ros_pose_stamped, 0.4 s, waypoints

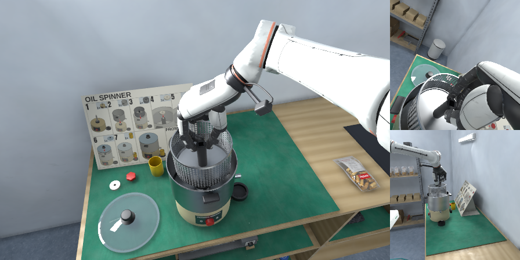R 559 196 321, 0 0 -100, 17 99 0, 10, tips 23 48 176, 34 86 179, 8 72 173, -14 61 80, -31 59 72. Base. Camera 147 224 789, 70 -2 -71, -7 -100 -4
pose: {position: {x: 0.5590, y: 0.1964, z: 0.3209}, orientation: {x: 0.085, y: 0.996, z: -0.001, w: 0.001}}
gripper: {position: 0.0103}
thumb: {thumb_x: 0.0228, thumb_y: 0.0477, thumb_z: 0.1763}
index: {index_x: 0.0339, index_y: 0.0863, index_z: 0.1790}
middle: {middle_x: 0.0081, middle_y: 0.0723, middle_z: 0.1735}
ring: {ring_x: -0.0143, ring_y: 0.0611, ring_z: 0.0796}
little: {little_x: -0.0310, little_y: 0.0591, little_z: 0.0724}
base: {forward: 0.0000, left: 0.0000, turn_left: 0.000}

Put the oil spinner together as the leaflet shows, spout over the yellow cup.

pose: {position: {x: 0.5597, y: 0.1965, z: 0.2721}, orientation: {x: 0.085, y: 0.996, z: -0.001, w: -0.002}}
gripper: {position: 0.0003}
thumb: {thumb_x: 0.0286, thumb_y: 0.0685, thumb_z: 0.1695}
index: {index_x: 0.0302, index_y: 0.0657, index_z: 0.1712}
middle: {middle_x: 0.0081, middle_y: 0.0722, middle_z: 0.1736}
ring: {ring_x: -0.0145, ring_y: 0.0615, ring_z: 0.0793}
little: {little_x: -0.0304, little_y: 0.0591, little_z: 0.0724}
